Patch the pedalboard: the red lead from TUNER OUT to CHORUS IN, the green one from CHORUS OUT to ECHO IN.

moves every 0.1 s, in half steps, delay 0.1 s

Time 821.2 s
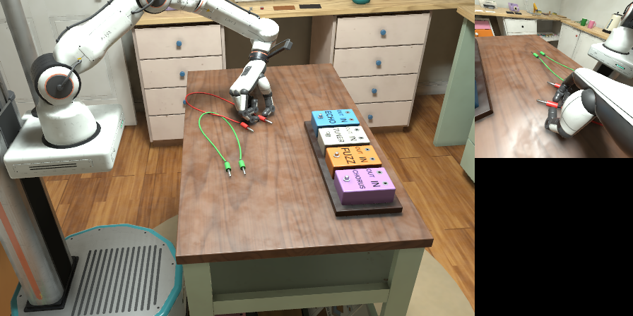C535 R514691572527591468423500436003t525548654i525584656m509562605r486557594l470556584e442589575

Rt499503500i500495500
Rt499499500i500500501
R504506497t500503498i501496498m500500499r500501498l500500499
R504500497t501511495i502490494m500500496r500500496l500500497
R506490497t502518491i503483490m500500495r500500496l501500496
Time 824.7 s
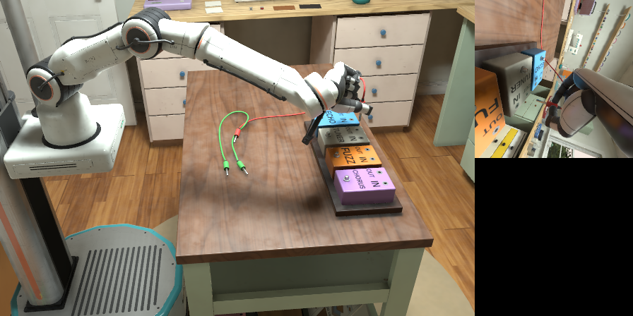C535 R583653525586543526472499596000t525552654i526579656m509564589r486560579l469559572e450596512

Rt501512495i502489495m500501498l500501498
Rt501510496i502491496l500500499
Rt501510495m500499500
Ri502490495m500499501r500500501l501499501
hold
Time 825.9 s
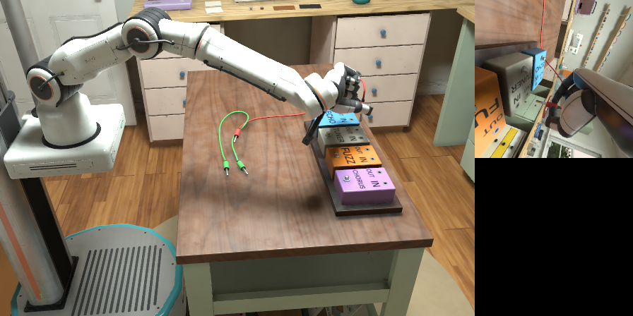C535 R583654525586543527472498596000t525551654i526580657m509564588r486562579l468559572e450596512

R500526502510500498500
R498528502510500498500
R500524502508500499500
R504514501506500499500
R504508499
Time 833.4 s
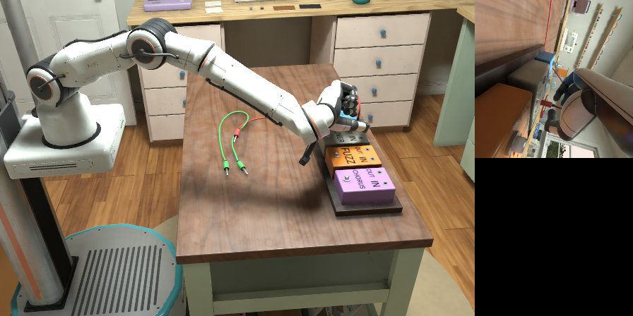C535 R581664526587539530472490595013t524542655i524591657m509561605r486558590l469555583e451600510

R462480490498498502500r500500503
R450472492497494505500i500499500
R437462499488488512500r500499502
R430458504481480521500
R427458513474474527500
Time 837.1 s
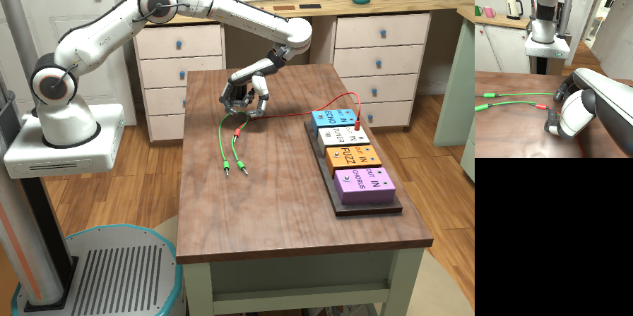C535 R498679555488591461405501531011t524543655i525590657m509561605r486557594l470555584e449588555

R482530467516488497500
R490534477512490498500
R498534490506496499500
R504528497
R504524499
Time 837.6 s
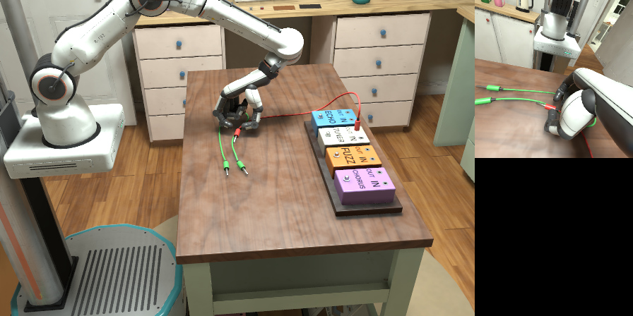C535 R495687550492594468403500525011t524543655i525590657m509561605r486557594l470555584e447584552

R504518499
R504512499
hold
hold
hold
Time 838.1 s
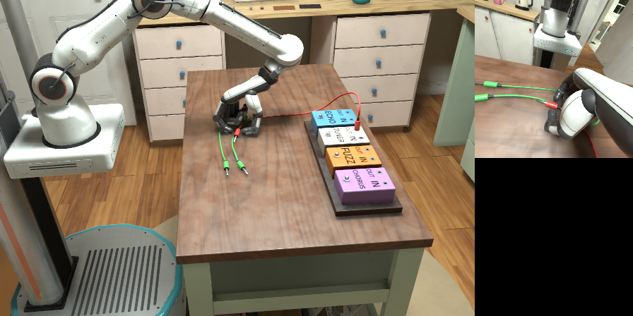C535 R495690550492594468403500525011t524543655i525590657m509561605r486557594l470555584e447585552

Rt500504500i500495500
hold
Rt500504500i501495500
Rt500503500i501494500
hold
Rt500503500i500494500
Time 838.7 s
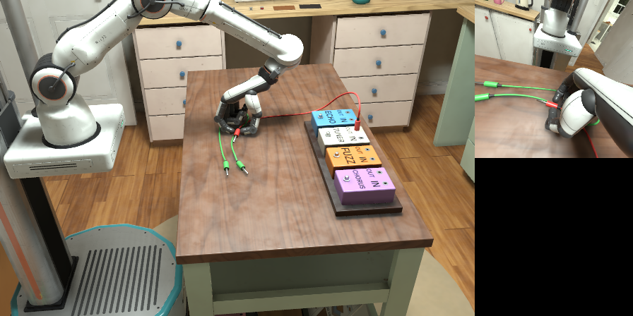C535 R495690550492594468403500525003t524548655i526583657m509561605r486557594l470555584e447585552

Rt500498500i500494500
Rt500501499i500497498r500500499
Rt501507497i502493496m500501497r500501496l500501497
Rt501512495i502490494m500500495r500500496l501500496
Rr500500496l501501496
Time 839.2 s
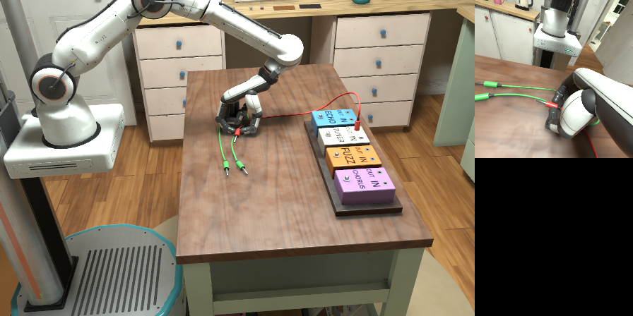C535 R495690550492594468403500525000t524549654i526580657m509562602r486557591l470556582e447585552

Rm500500495r500500496l501501496
Rm500500496r500500496
Rm500500496r500501496l500501497
Rm500500496r500501496l500501497
Rm500500496r500501496l500501497
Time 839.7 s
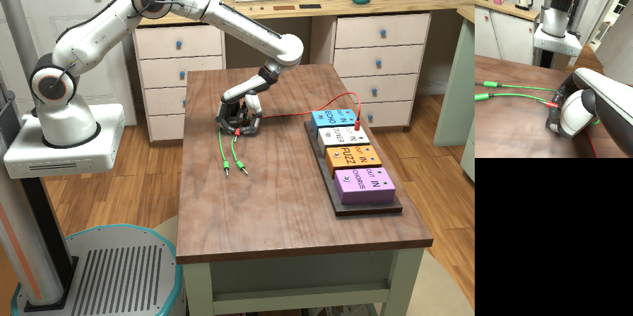C535 R495690550492594468403500525000t524550654i526580657m509562595r486558585l470558576e447585552

Rm500500496r500501496l500501497
R504500499m500501496l500501497
R504494499r499502498l500501498
R506486499
R506478499m500502499r499502499
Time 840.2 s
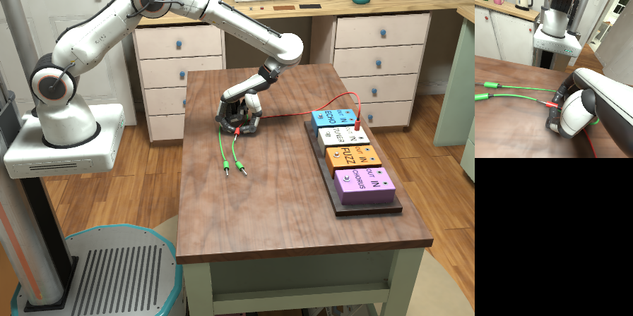C535 R495688550492594468403500525000t524550654i526580657m509563590r486559580l469559573e447584552

R504478499
R504482497
R504492499
R506498499
hold
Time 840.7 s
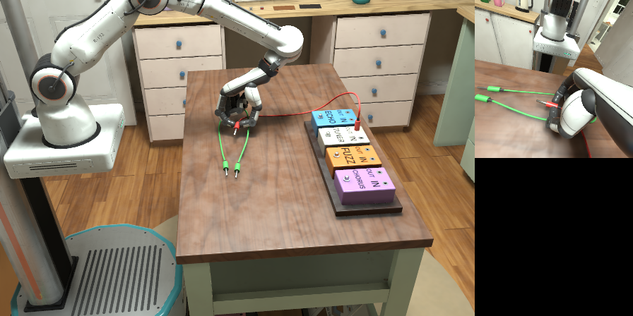C535 R495684550492595468403500525001t524550654i526580657m509564589r486560580l469559572e446582552

hold
hold
R504494499t502515493i503485492m500499501l501500501
R504484499502500500500t503522489i504479487
R505468495507504495500
R508452490514510489500t504522489i504479487r500501499l500500499
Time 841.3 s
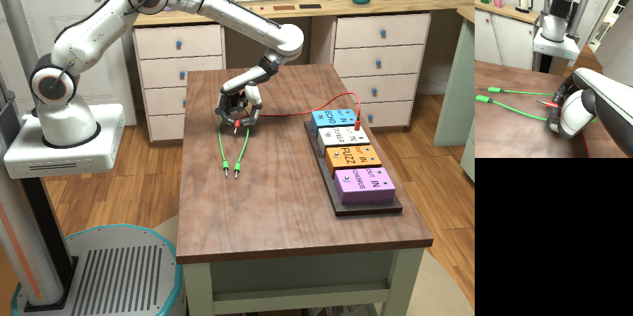C535 R495681550493595469403500525000t524551654i527579656m509563590r485560580l469559573e444580550

R513434483521516482500m500501499
R518422475526522477500
R526416463532526472500
R533416456535528470500
R540428450533530470500
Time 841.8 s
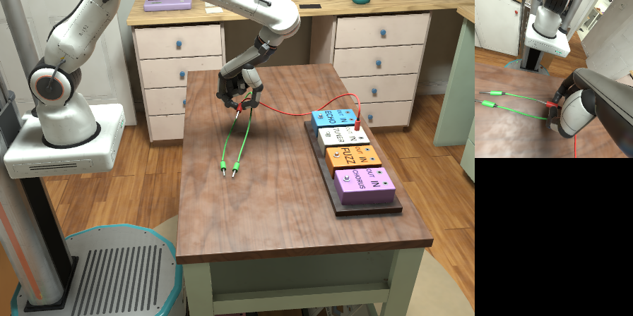C535 R500661544510599492411512544000t524551654i526579656m509564589r486561579l469559572e430565538

R547434445531532468500
R552440438528532465500
R556446436526532463500
R559454433524532463500
R565460430522532462500
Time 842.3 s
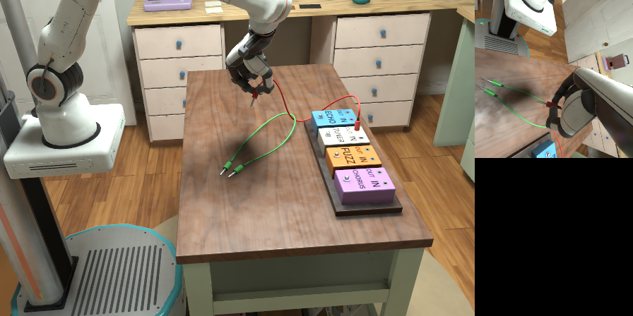C535 R514643530540591511434520573000t524551654i526579656m509564589r486561579l469559572e419559527

R569466427518532460500
R571472427516530461500
R575478426512530461500
R577484426510532464500
R578490426510534464500
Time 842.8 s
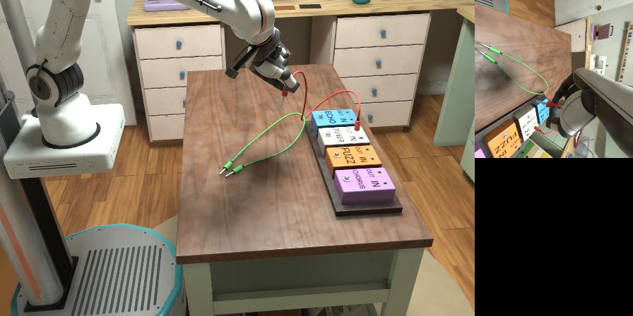C535 R534634510570571507466524591000t524551654i526579656m509564589r486561579l469559572e417559519

R579496428508534466500
R579504429508536466500
R581508429509538468500
R578514432507536472500
R578518434508538474500
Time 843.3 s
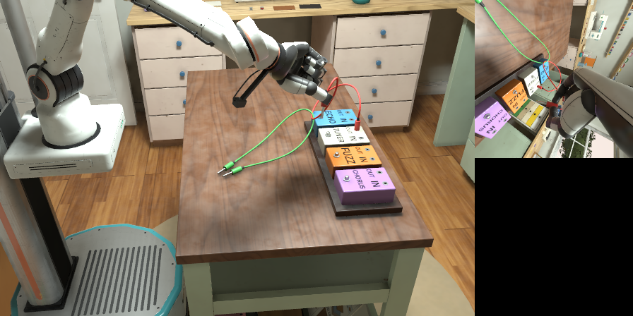C535 R556632489586550487504519598000t524551654i526579656m509564589r486561579l468559572e421563514

R580528435510538476500
R579534438509538480500
R577546442507536485500
R576554446510536486500
R564564457508530490500
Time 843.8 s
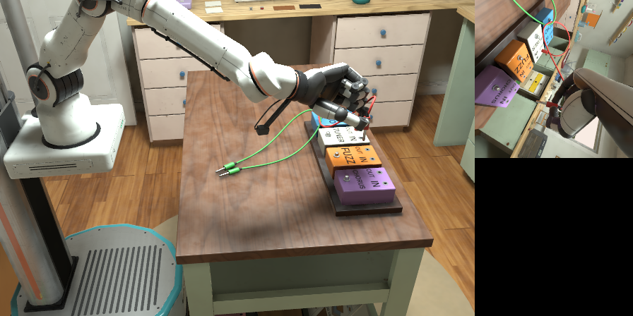C535 R576639470584539462539506592000t524551654i526579656m509564589r486561579l468559572e432574509

R551566467507524495500
R535562482504516497500
R521550494502508498500
R511536502500504498500
R507524503
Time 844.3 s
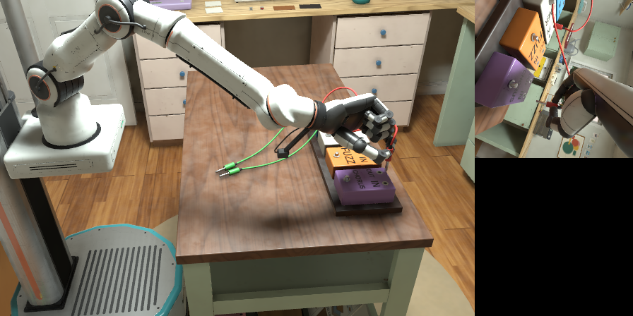C535 R585653463577539451554499584000t524551654i526579656m509564589r486561579l468559572e439583507

hold
hold
hold
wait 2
R505504503
hold
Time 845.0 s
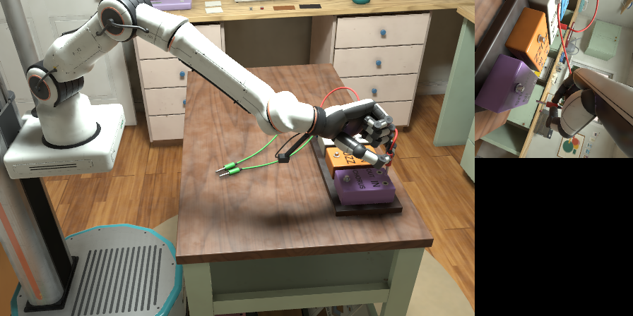C535 R585655463578539450554499584000t524551654i526579656m509564589r486561579l468559572e440583508

hold
hold
R506506499504500499500
R506512497508500497500
R505518495509500494500
R504518497509500494500
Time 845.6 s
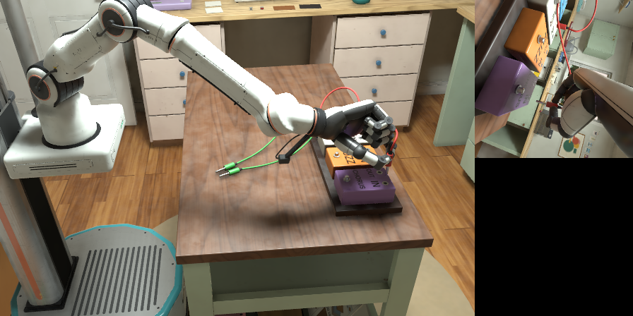C535 R586656463578539452554495584000t524551654i526579656m509564589r486561579l468559572e440585506

R506516499508500497500
R506512499506500497500
R504506499
hold
hold
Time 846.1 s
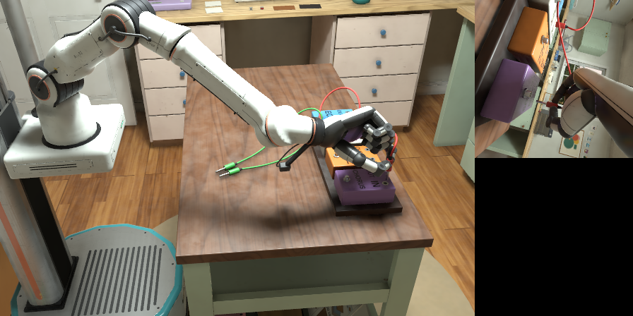C535 R586659463579539454554489583000t524551654i526579656m509564589r486561579l468559572e441586505

hold
R504506499500500502500
R502508498501500504500
R502512498
R504514499
R504518499
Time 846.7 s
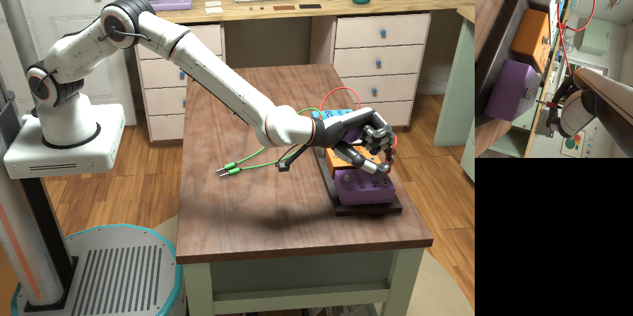C535 R586660462579541454554490583000t524551654i526579656m509564589r486561579l468559572e441587505

R504516501
R504518501
R504518501
R502520500
R502522500
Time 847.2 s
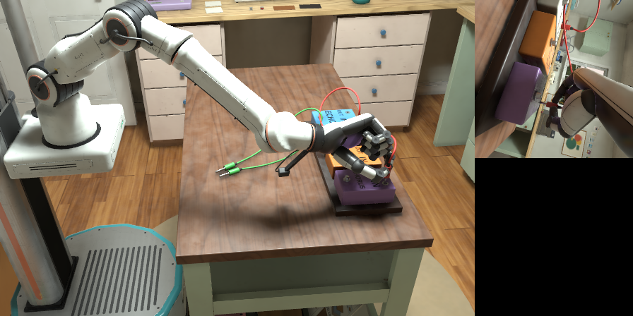C535 R586664462579540454554490583000t523551654i526579656m509564589r486561579l468559572e442589505

R502522500
R504520499
hold
hold
hold
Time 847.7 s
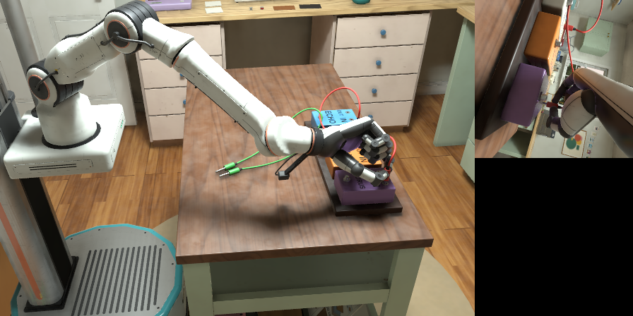C535 R586666462579540454554490583000t523551654i526579656m509564589r486561579l468559572e443590504

R504506499t503511495i502489494
R506500499t501500500i500499500
R506492499t500499500i500501500
R506484499t500499500i500501500
R508478499t499499499i500502499
R510482496t500498499i500502499
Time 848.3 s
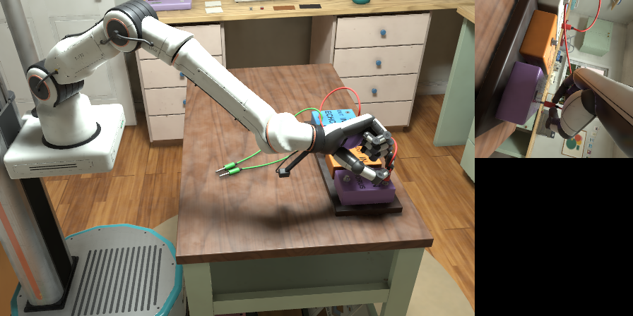C535 R586662462579541454554490583004t523548654i526582656m509564589r486561579l468559572e442588505

R508490499t500497500i500503500
R506496499t500499500i499505500m500498507r500498506l501498505
Rt500500501m500497510r500498505
Rt501501501m500498511r500497509l501497508
Rt501500501m500500509r500500505l500499505
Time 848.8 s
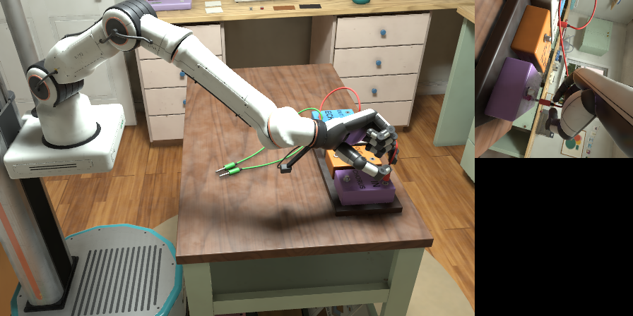C535 R587660462579541454554490583006t524547654i525587656m509561600r486558588l469556579e442588505

Rr500501505l500500504
Rr500500503l501500502
Rt500503500i500498500m500500502r500498504l501499504
Rt500505500i500495501l501499503
R504506501r500499502
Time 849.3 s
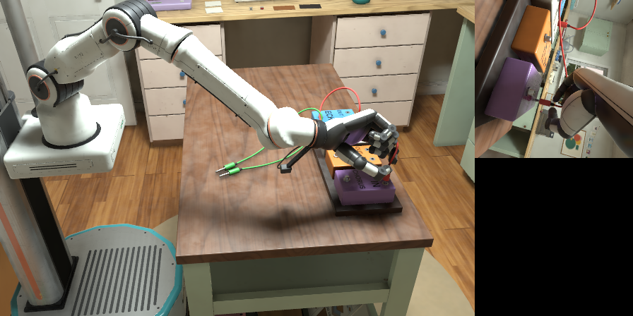C535 R587660462579541454554490583003t524549655i525586657m509561605r486557593l470555584e442588505

Rt500503500i501495500
Rt500503500i501494499
R504504499t500503500i501494500
R504506499t500504500i500495500
R504514499t500498500i500495500
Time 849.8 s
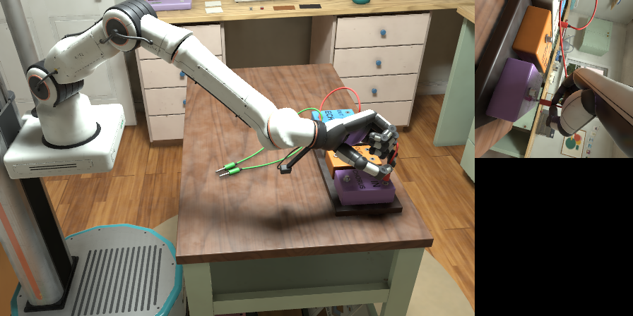C535 R587661462579541454554490583000t524553655i526578658m509561605r486557594l470555585e442588505

R502522500t501506497i501493496m500500499r500500499l500500499
R502528500t503515492i503486491m500500496r500500496l501500496
R502532500t504523488i504480486m500500495
R502540502i505479487m500500495r500500496l501501496
R500546502m500500495r500500496l501501496
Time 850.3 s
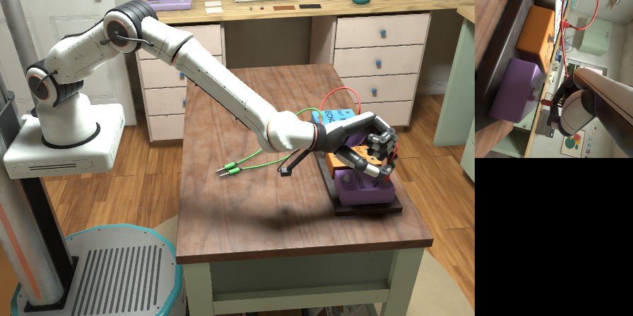C535 R587662462579540454554489583000t523555653i526576656m509561600r486557589l470556581e443590504

R498546502m500500496r500501496
Rm500500496r500501496l501501497
R500526502m500500496r500501496l500501497
R500514502m500500496r500501496l500501497
R502514502m500501496r499501496l500501497
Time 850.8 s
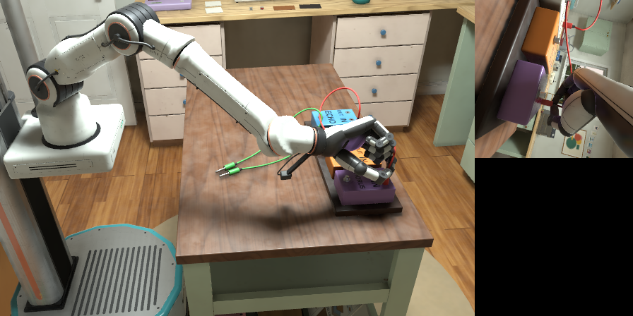C535 R587665462579541454554489583000t523555654i526576656m510562593r486558583l470558575e443590504

hold
Rm500502498r499502498l500501498
hold
R500512502i504480488l500501499
R502508502t504513493i503488492m499500503r500500502l501499502
R504504501t502499499i500502498m500495506r500499505l501498504
R504504501t501489502i498512500m500499509r500498511l501497509
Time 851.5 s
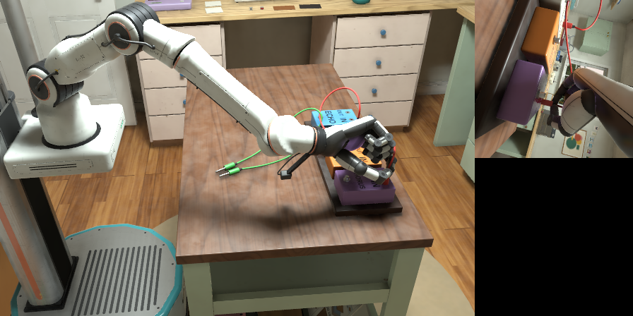C535 R587664462579541454554489583000t524555654i528577656m509563591r486559581l469558574e443590504

R503504504t500488502i497514500m500500509r500499507l500498506
R499502504t501488502i498511501m500500505
R495498505t500496500i499504501m500500503r500500503l500500502
R484494511t500500499i500500501m500500503l501500502
R473490519t500502499i500499500m499501504r500500503l501500502
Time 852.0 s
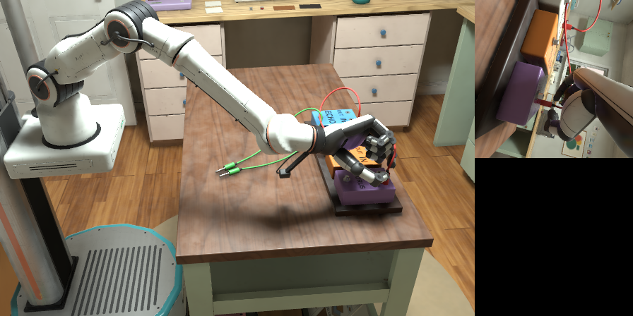C535 R585664463579541454554490583013t524542655i525591657m509561602r486558591l469556582e441587505

R462480525494496503500r500499502l501500502
R454474526487490504500
R450472527473482509500m500500501r500500501
R451478525462474513500l500500501
R453482522454470514500
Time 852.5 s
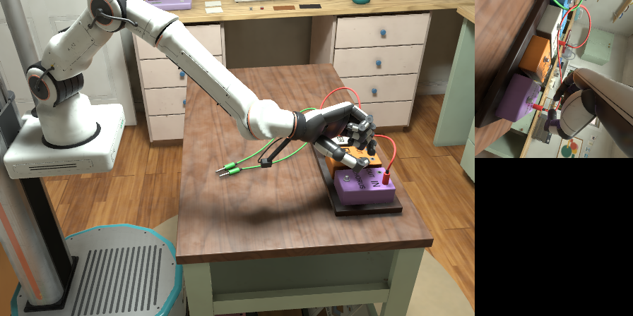C535 R573657470582536456546505589011t525543655i525590657m509562605r486557594l470556584e432574509

R456486518452470514500
R462490515452470516500
R464492512450470517500
R466496512450472517500
R469498511450474515500
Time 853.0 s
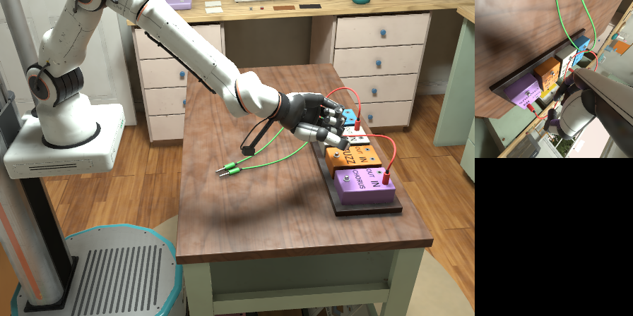C535 R561652475589528465517550585011t525543654i525590657m509562605r486557594l469556585e423565514

R471500511448474515500
R473500511448474515500
R473498511447474513500
R475498508447474513500
R477500508447474513500
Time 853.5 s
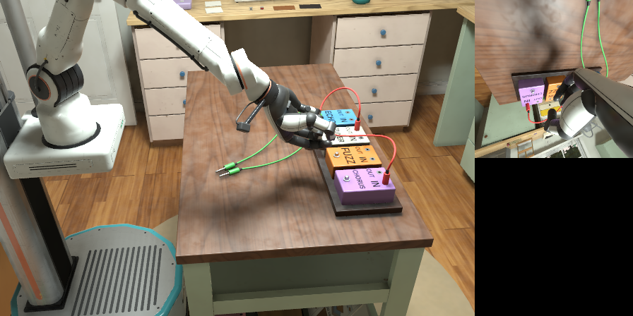C535 R552651479594523476492585551011t525543654i525590657m509562605r486557594l469556585e417559520

R479502506447474511500
R479500506445474510500
R481500505446474507500
R481502505446472507500
R480502503448472507500
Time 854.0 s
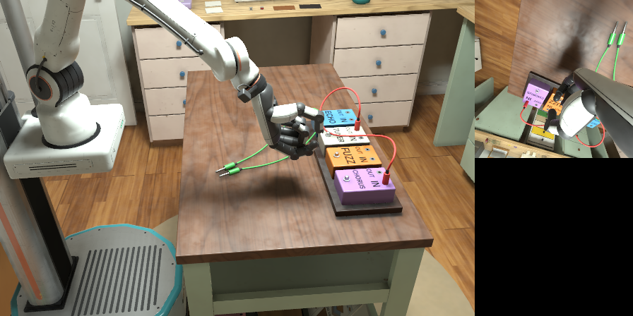C535 R545651481597522490478597499011t525543654i525590657m509562605r486557594l469556585e411555526

R480502503448472503500
R485502507449472501500
R492504510454474494500
R496506503457476487500
R491508497457474487500
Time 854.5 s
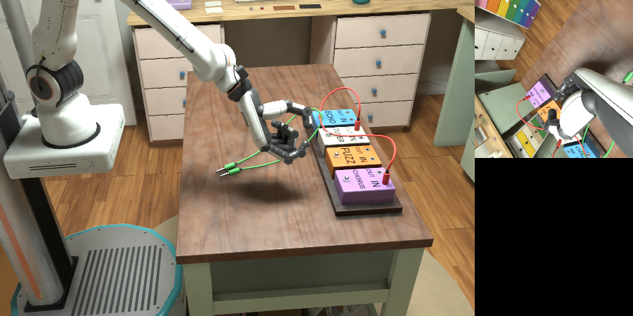C535 R540651483598520507486586450011t525543654i525590657m509562605r486557594l469556585e407553528

R486506502458468489500
R483504509458464493500
R481506509459462495500
R481506509459458495500
R481506507462458492500
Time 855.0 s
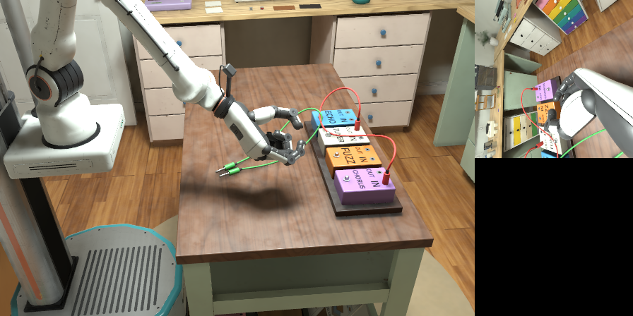C535 R535651486592521534518556419011t525543654i525590657m509562605r486557594l469556585e406553525

R479508506464456492500
R479510506466454492500
R482508503468452489500
R484508503469450487500
R484510503471450485500
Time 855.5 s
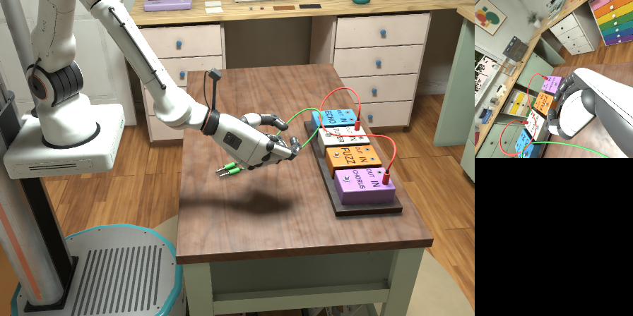C535 R528653489572529563557525422011t525543654i525590657m509562605r486557594l469556585e408556515

R484510503471448485500
R486508502473448484500
R486508502473448484500
R488510502473448484500
R490508504473450486500
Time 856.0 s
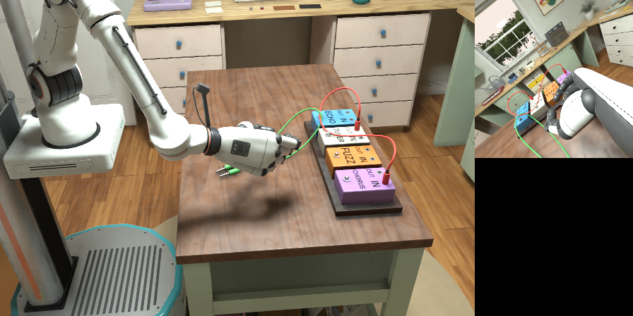C535 R522655491545540580587500452011t525543654i525590657m509562605r486557594l469556585e414564503

R491508506475452486500
R491508506473452486500
R491510508473450486500
R493508509473450486500
R492510512471450487500
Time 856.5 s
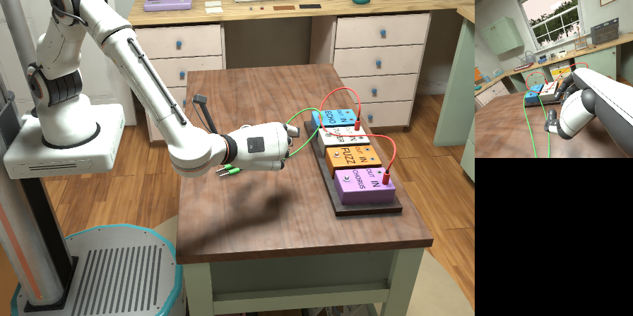C535 R516658493512558581598481498011t525543654i525590657m509562605r486557594l469556585e421573496

R492510512472450489500
R490512512472448489500
R490514514474448490500
R489516516474448490500
R489518516474448492500
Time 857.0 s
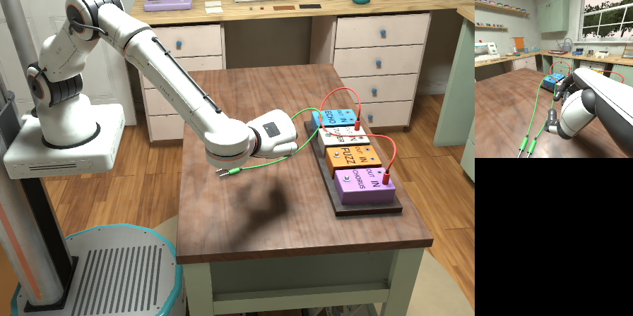C535 R511662495485577561584477550011t525543654i525590657m509562605r486557594l469556585e429580496

R487522517475446494500
R487526517477444496500
R489530516479442497500
R489534518482444499500
R493538515484446501500
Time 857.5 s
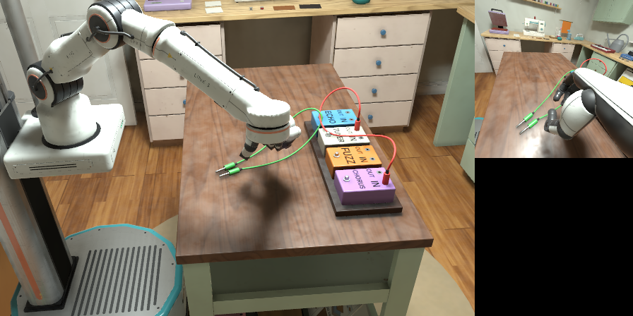C535 R505669498466589529546489588011t525543654i525590657m509562605r486557594l469556585e439587501

R494536513486450502500
R500534510488460502500
R501528508492472501500
R503520504496484503500
R504514501498492502500
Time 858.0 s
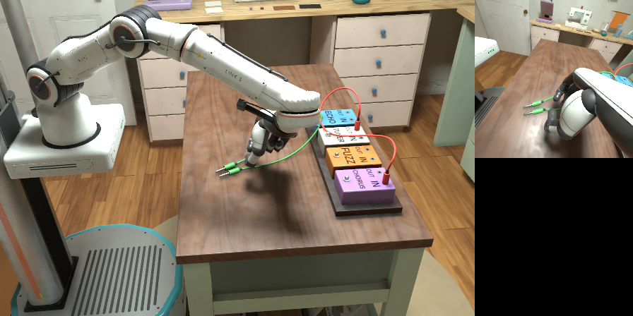C535 R503677500458591505510499599011t525543654i525590657m509562605r486557594l469556585e446594506

R506508499
hold
hold
hold
R496506501502500500500
